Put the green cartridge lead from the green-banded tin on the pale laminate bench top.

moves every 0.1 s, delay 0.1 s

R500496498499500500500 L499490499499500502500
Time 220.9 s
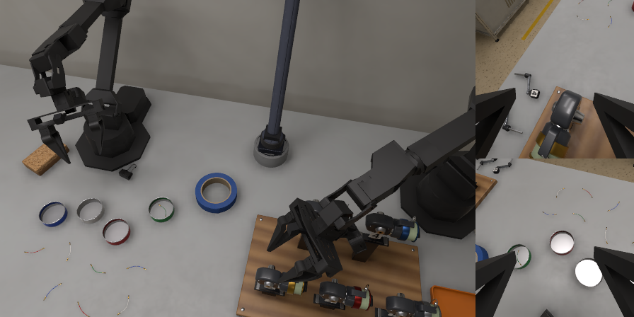C554 R417662366523581446406503465066 L519667309437571470476519595066

R504498497499499499500
R509501495498496498500
R519503491496493495500
R529505488493489492500
R538505485491487489500
R543504483489487487500
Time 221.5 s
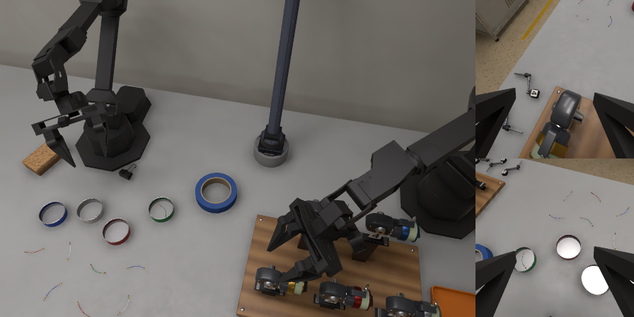C554 R421663364529578445409505459066 L519667309437572470476519595066

R547502481488488485500
R549501480487490483500
R550501480486493483500
R549503480486498482500
R542508481489504485500
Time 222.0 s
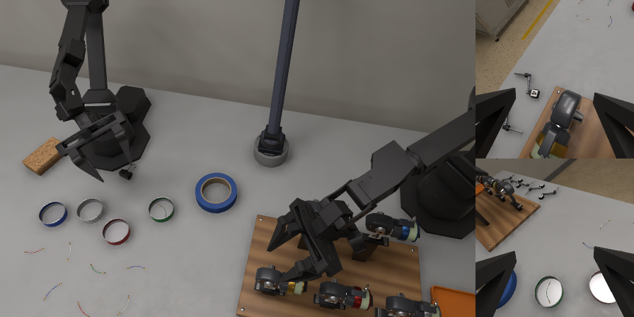C554 R439664357553561441420512441066 L519667309437572470476519595066

R532513482492509489470
R519524486498513496500
R510535492504515503500
R504541498509516507500
R501543504510515511500
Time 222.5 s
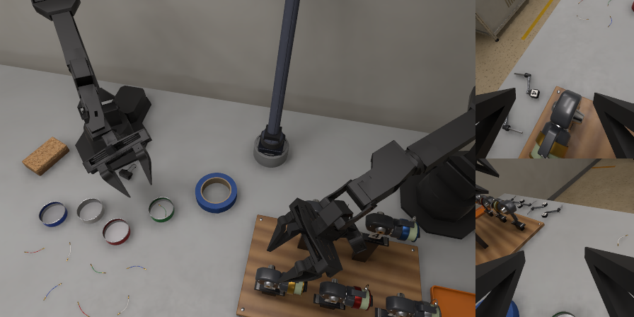C554 R452671351554547430417515446046 L519667309437572470476519595066

R500539508510513514500
R500531511511510514500
R499528516513509514500
R500525520515507513500
R501524523515506512500
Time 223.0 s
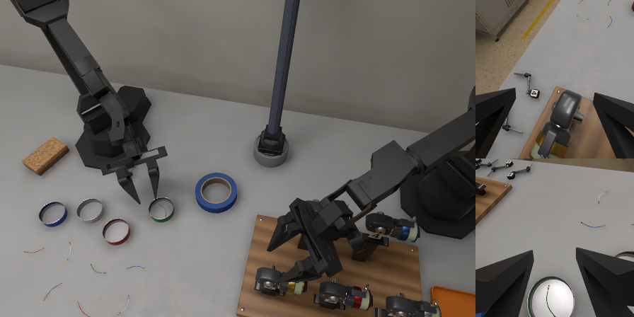C554 R452687355532566432408504461036 L519667309437572470476519595066

R501521524514504511500
R502516520511503509500
R503509515508502506500
R503504508505501503500
hold
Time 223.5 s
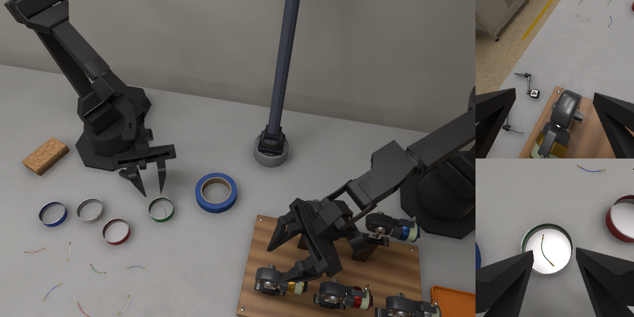C554 R451696364517581444406495465036 L519667309437572470476519595066

R503497499500500500500
R504496498
hold
R504496498499500499476
R505497494
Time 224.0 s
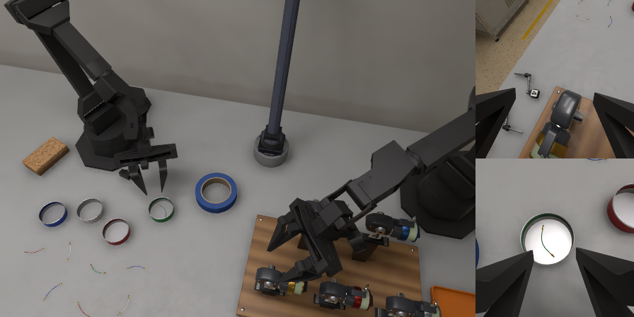C554 R451697365515583446406494465036 L519667309437572470476519595066

R508500489499499498500
R514505482499496496500
R520510475499492495500
R521515474499491496500
R518520478
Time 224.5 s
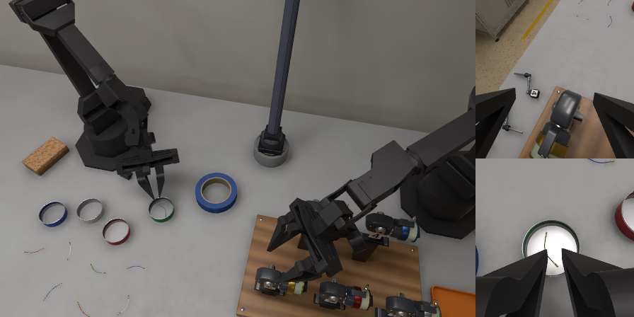C554 R454700362518583447407496463012 L519667309437572470476519595066

R513521486500496498500
R509521493501497499500
R505517497501497500500
R502514499501498501500
R500510501
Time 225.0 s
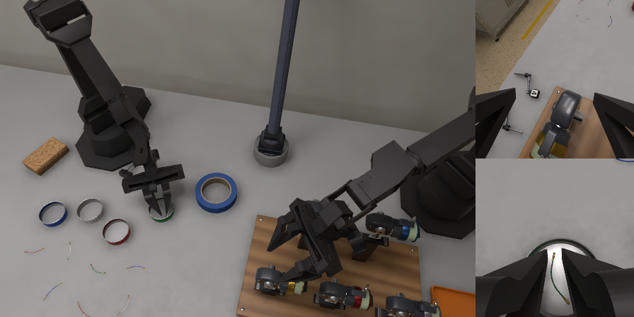C554 R458709357522583449409499458012 L519667309437572470476519595066

hold
hold
hold
hold
R502502502500499500500
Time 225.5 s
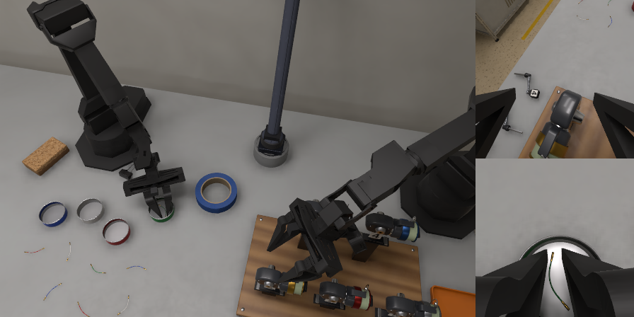C554 R458711357522584450410498457012 L519667309437572470476519595066

R503503504501498500500
hold
hold
hold
hold
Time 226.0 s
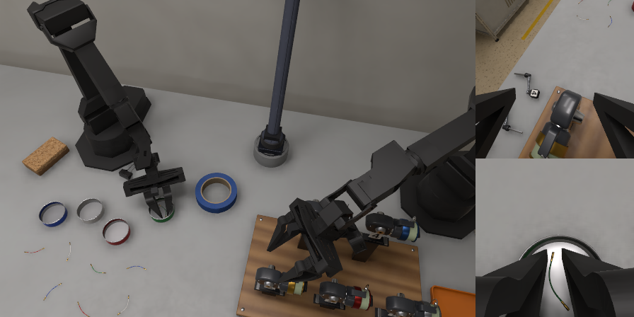C554 R458711357522584450410498457012 L519667309437572470476519595066

R502503504501499500488
hold
hold
hold
R502497501500500499500
R502487495498502498500
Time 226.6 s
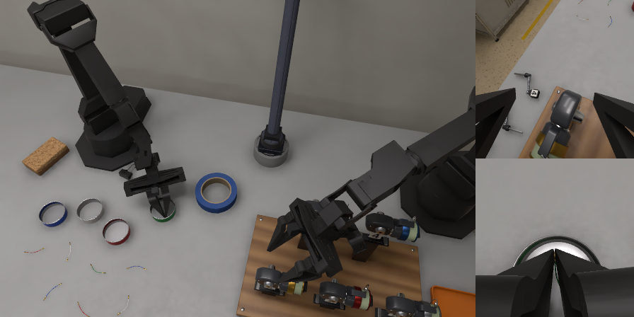C554 R458711357522583450410498456001 L519667309437572470476519595066

R503476491497502498500
R503465488496503498500
R507459486496503497500
R512461486
R516469486498503497500
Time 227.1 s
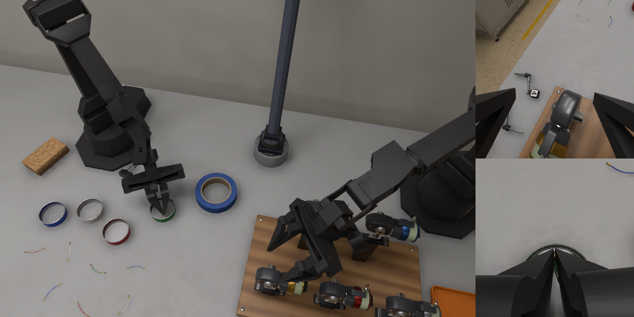C554 R458705355521583448410495456001 L519667309437572470476519595066

R517480487
R515489490499501498500
R511495493
hold
hold
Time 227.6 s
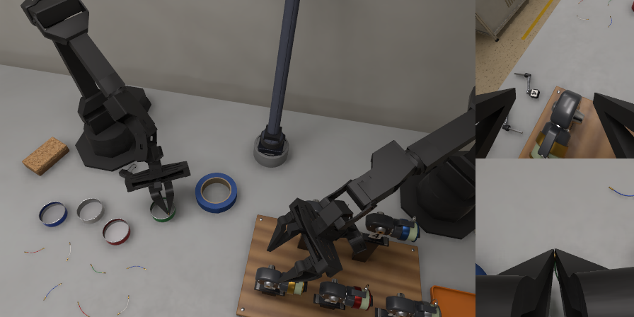C554 R462699352521582447409497458001 L519667309437572470476519595066

hold
hold
hold
R507494492
R512493486499501499500
